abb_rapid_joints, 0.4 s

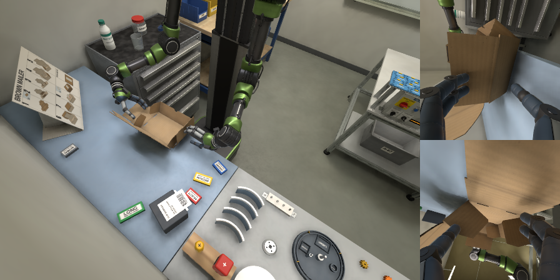R joints 23 8 71 76 -78 133, 508 -184 910, -9 80 -59, -91 -31 -28, 101, tips 0 -60 146, 12 58 147, -12 58 147. L joints 19 1 87 32 -94 -99, 474 155 932, 15 -94 -31, -5 30 -95, 70, tips 0 44 146, 12 -43 146, -12 -42 147. Torso joints 750. Base. Camera 895 521 1711, -49 -29 -82, -59 80 7
T_ROB_R: MoveAbsJ [23.2,7.7,71.1,76.1,-78.5,133.0], vmax, fine, tool0;
T_ROB_R: g_MoveTo 100.6;
T_ROB_R: Set_thumb [0.0,-59.6,145.6];
T_ROB_R: Set_index [11.5,58.1,146.5];
T_ROB_R: Set_middle [-11.5,58.0,146.6];
T_ROB_L: MoveAbsJ [18.7,0.7,87.4,31.7,-93.5,-99.3], vmax, fine, tool0;
T_ROB_L: g_MoveTo 69.7;
T_ROB_L: Set_thumb [0.0,44.1,145.7];
T_ROB_L: Set_index [11.5,-42.9,146.5];
T_ROB_L: Set_middle [-11.5,-42.4,146.6];
Set_torso [750.3];
Set_base [0.0,0.0,0.0];

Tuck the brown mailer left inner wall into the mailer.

T_ROB_R: MoveAbsJ [18.8,1.4,79.9,61.0,-65.5,155.3], vmax, fine, tool0;
T_ROB_R: g_MoveTo 100.9;
T_ROB_R: Set_thumb [0.0,-60.1,145.5];
T_ROB_R: Set_index [11.5,57.3,146.6];
T_ROB_R: Set_middle [-11.5,58.2,146.6];
T_ROB_L: MoveAbsJ [18.6,0.7,87.4,31.7,-93.5,-99.3], vmax, fine, tool0;
T_ROB_L: g_MoveTo 69.8;
T_ROB_L: Set_thumb [0.0,44.4,145.6];
T_ROB_L: Set_index [11.5,-42.6,146.6];
T_ROB_L: Set_middle [-11.5,-42.5,146.6];
Set_base [0.0,-0.1,0.0];
